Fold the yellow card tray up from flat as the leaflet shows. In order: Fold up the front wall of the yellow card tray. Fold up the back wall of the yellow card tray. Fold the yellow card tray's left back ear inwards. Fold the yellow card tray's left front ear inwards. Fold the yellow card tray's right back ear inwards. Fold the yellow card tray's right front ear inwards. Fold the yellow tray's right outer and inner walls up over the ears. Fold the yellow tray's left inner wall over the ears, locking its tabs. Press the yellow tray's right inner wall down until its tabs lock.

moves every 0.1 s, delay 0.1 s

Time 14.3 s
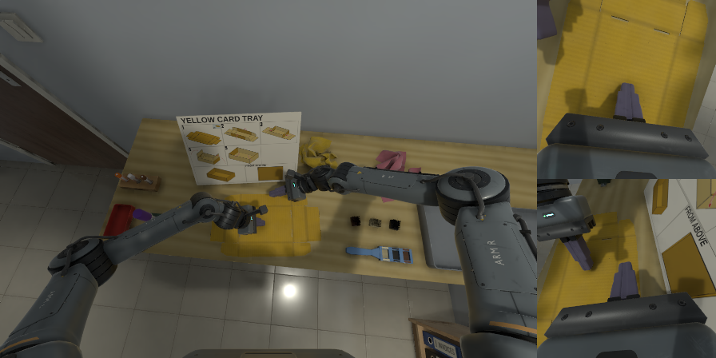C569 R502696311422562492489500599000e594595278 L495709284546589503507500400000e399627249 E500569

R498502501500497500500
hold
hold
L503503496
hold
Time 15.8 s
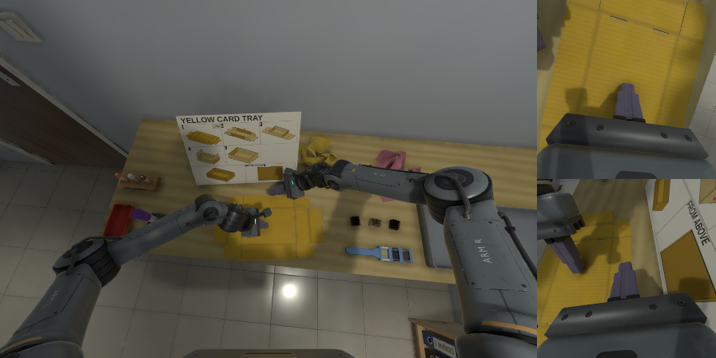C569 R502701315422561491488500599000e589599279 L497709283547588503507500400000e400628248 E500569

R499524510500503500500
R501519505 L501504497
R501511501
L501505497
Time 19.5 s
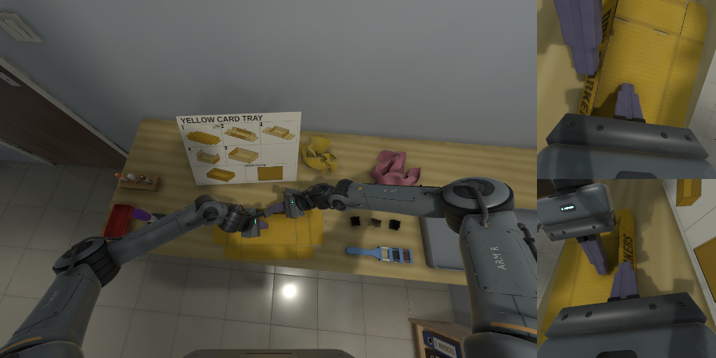C569 R501700295421561493491499600000e600598274 L497708282547588503506500400000e400628248 E500569

R501502495
R501495504
R501488514
R501483520
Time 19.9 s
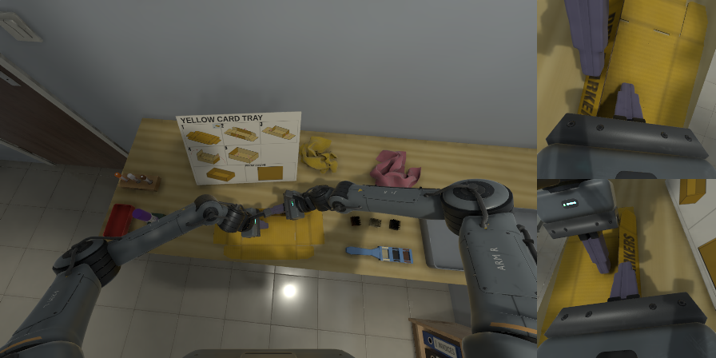C569 R501700296421561493491500600000e600599273 L497708282547588503506500400000e400628248 E500569

R503483514
R512489486500503500500
R520497456500507500500
R514506431500508500500
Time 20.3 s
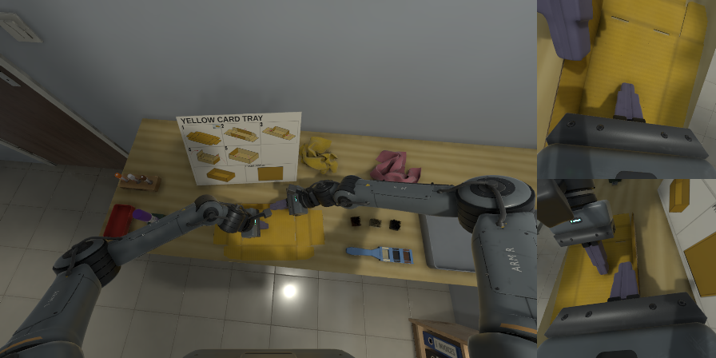C569 R506694291421562497496500600000e608595270 L497708282547588503506500400000e400628248 E500569

R501512420500508500500
R492516418500507500500e516533464
R489518423500507501500e507538465
R490525443500508500500
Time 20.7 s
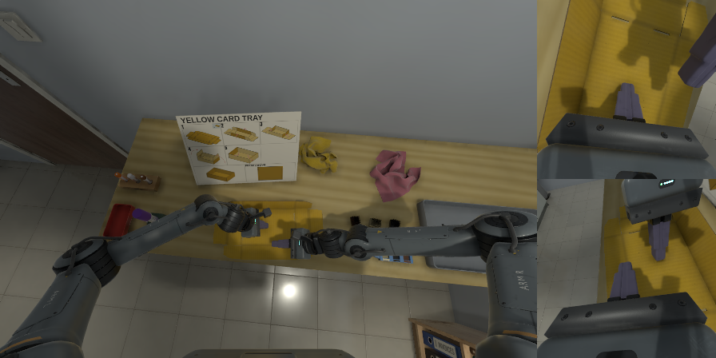C569 R504699261421562505506499600000e616603259 L497709282547588503506500400000e400628248 E500569

R492531467500507500500
R495521486500504500500
R499507496
R500503500500500500510 L501500500
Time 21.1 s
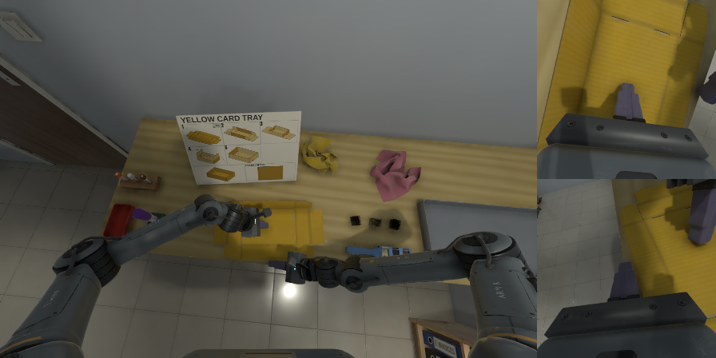C569 R502708249422562511513499599000e613615251 L497708282547588503506500400000e399628248 E500569

R500501498500500500505
R500500498
hold
hold
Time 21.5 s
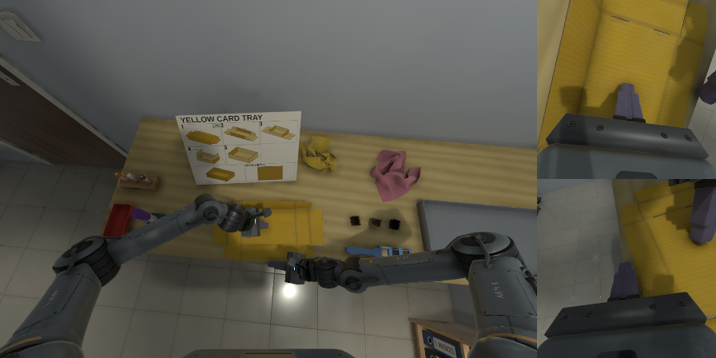C569 R502708248422562511513499599000e613616251 L497708283547588503506500400000e400627249 E500569

R499502500499501500500 L501503499
R498503500 L501504498501500499500
L501505498
hold
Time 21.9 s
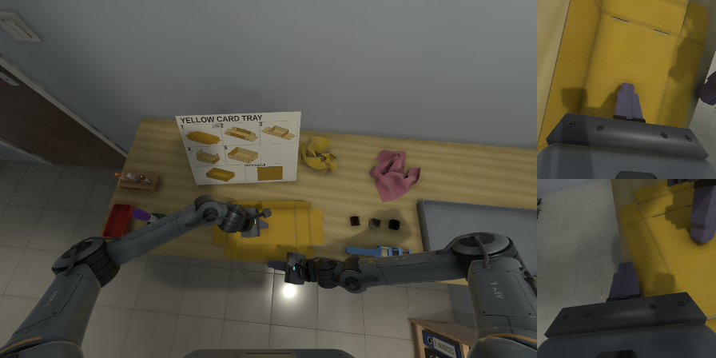C569 R501708248422562511514500599000e613616250 L497708283547588504506501400000e399628248 E500569

hold
R498503504500501500500
R497503508
R497503510
R497503510
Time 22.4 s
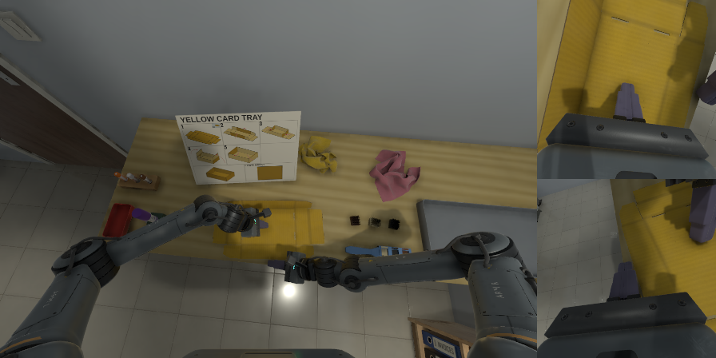C569 R501708249422562511514501599000e613616251 L497708283547588504506501400000e399627248 E500569

R497501508
R497499507
R497494506
R497489506
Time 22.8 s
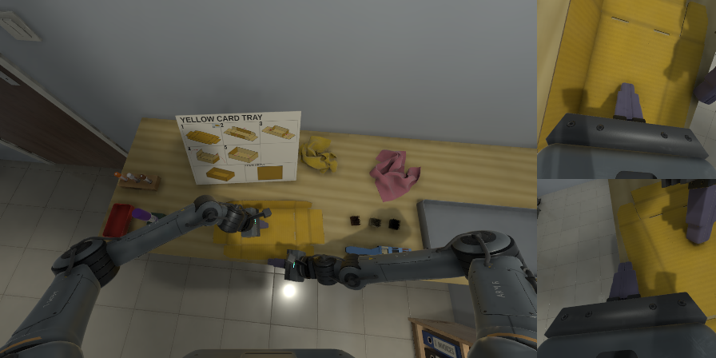C569 R501707250422562511514501599000e613615251 L497708283547588504506501400000e399627248 E500569

R498486508
R499486509
R499487511
R499489510
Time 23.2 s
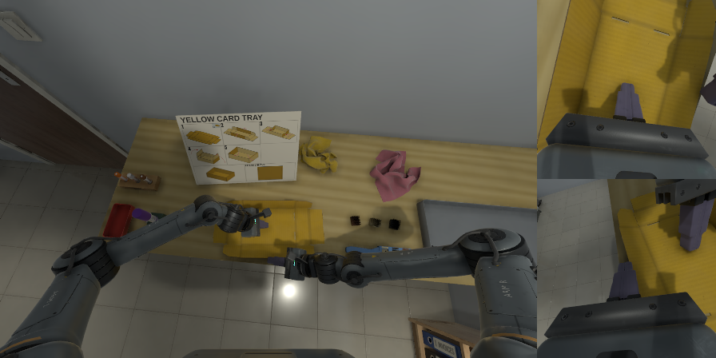C569 R501702252422562510514501599000e615612252 L497708283547588504506501400000e399627248 E500569

R499497500
R499507488
R499515486
R500519492
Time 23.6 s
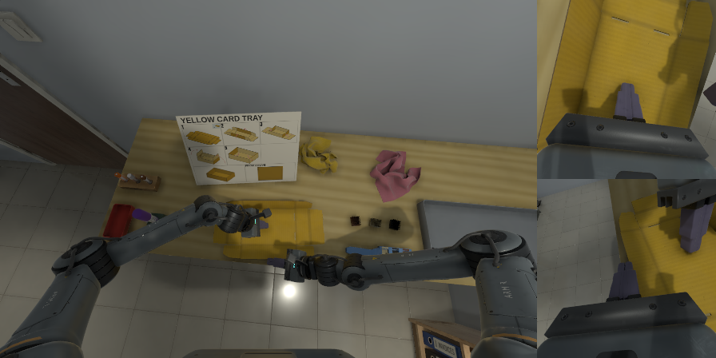C569 R501704249422562511515500599000e614614250 L497708283547588504506501400000e399628248 E500569

R501515503
R501508509
R501501508
R501498506
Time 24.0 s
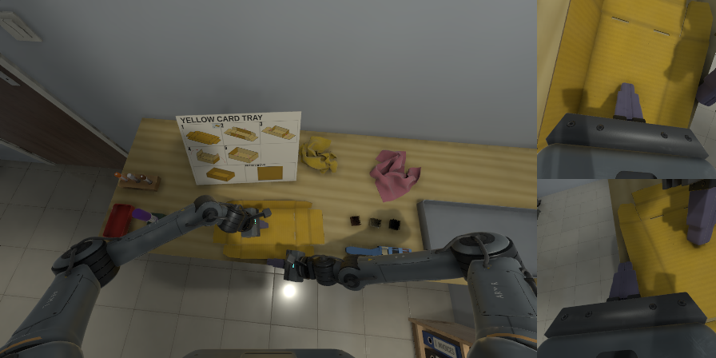C569 R501708250422561511514501599000e613616251 L497708283547588504506501400000e399628248 E500569

R501492507
R501486509
R501482512
R501480517e505486509
